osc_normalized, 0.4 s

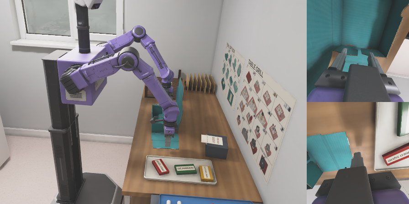R 538 -202 52, 0 0 -100, 8 -100 0, 0. L 510 221 83, 2 -13 -99, -100 -5 -2, 65. Base. Camera 497 -1323 835, -4 90 -43, 100 7 6

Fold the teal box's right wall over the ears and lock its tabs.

[0.016, 0.035, -0.168, 0.000, 0.000, 0.000, 0.99, 0.000, 0.000, 0.000, 0.000, 0.000, 0.000, -0.41, 0.000, 0.000, 0.000]
